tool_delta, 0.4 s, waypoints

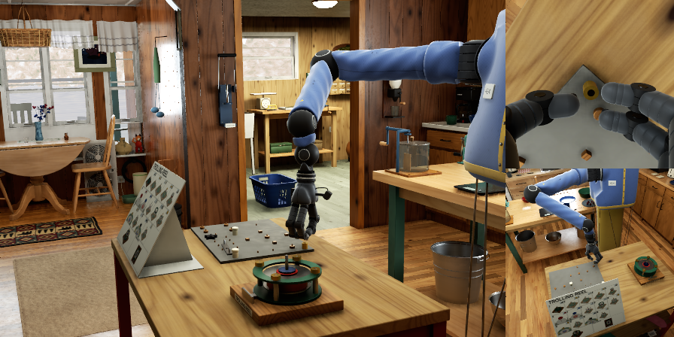R 149 513 1715, -5 100 -8, -53 -9 -84, 20, tips 0 -22 159, 15 20 160, -15 20 160. Base. Camera 1396, 0 17 99, 100 3 0

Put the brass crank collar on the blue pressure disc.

R502497530500500500499t500499500i500500500m500500500 B500500500
